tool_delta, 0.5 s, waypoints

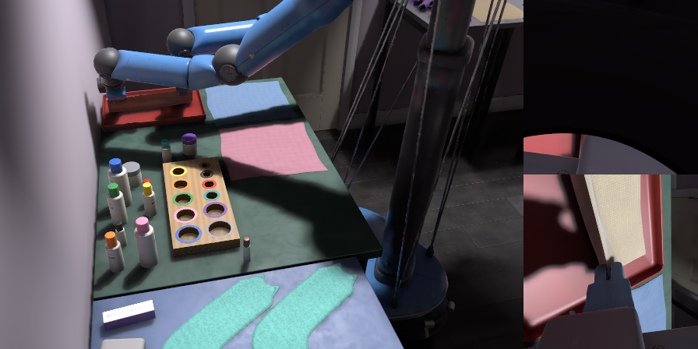R -234 703 1364, -12 86 49, -20 -50 84, 2. L -416 703 1317, -15 76 63, -17 -64 74, 2. Base. Camera 1565, 0 60 80, 100 -1 0

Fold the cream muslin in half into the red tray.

R499470508500500500498 L500469502500500500498 B500500500
